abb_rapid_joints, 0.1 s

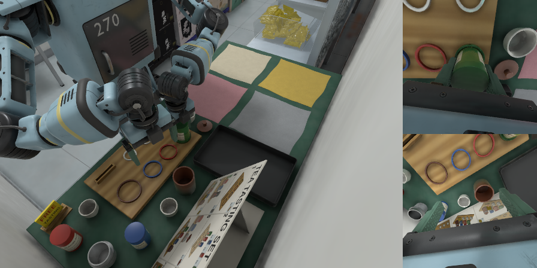R joints 62 42 -52 105 68 -108 66, 438 -246 203, 0 1 -100, 26 97 1, 110. L joints 68 0 -88 82 60 -88 72, 366 -73 61, 1 1 -100, 18 98 1, 53. Torso joints 519. Base. Camera 777 -453 729, -40 48 -78, 80 60 -4
T_ROB_R: MoveAbsJ [62.2,42.2,-51.6,104.8,68.5,-107.8,65.6], vmax, fine, tool0;
T_ROB_R: g_MoveTo 110.0;
T_ROB_L: MoveAbsJ [67.7,0.5,-88.2,81.9,60.2,-87.6,71.6], vmax, fine, tool0;
T_ROB_L: g_MoveTo 53.1;
Set_torso [519.1];
Set_base [0.0,0.0,0.0];

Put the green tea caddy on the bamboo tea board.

T_ROB_L: g_MoveTo 75.1;
Set_base [0.1,0.1,0.0];
